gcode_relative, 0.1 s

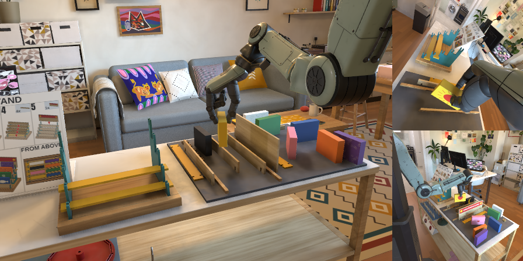R 405 -397 172, 0 -1 -100, 98 17 0, 8, tips 20 36 148, 21 73 150, 8 54 76, -14 51 68. Base. Camera 277 491 469, 21 -91 -35, -98 -22 -4

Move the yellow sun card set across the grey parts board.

G91 G1 X-20.7 Y-0.9 Z11.4 A0.1 B0.0 C-4.3 S0.0
